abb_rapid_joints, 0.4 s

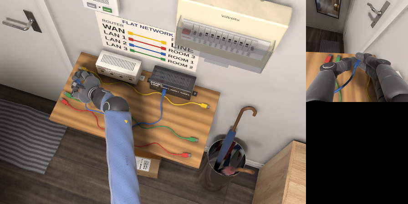R joints -4 54 -4 102 -45 -1 108, 723 -439 96, 60 54 -58, 79 -50 35, 1, tips 0 -13 176, 15 4 176, -15 16 179. Torso joints 922. Base. Camera 34 -766 1432, 40 0 -91, 0 -100 0
MoveAbsJ [-4.0,53.9,-3.9,101.7,-45.2,-1.4,107.7], vmax, fine, tool0;
g_MoveTo 0.5;
Set_thumb [0.0,-13.0,176.3];
Set_index [15.2,4.5,175.7];
Set_middle [-15.2,15.7,179.1];
Set_torso [922.0];
Set_base [0.0,0.0,0.0];

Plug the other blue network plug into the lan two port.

MoveAbsJ [-15.0,51.3,4.3,110.9,-35.0,-16.4,114.2], vmax, fine, tool0;
g_MoveTo 0.0;
Set_thumb [0.0,-2.5,171.3];
Set_index [15.2,0.9,174.1];
Set_middle [-15.2,0.2,173.0];
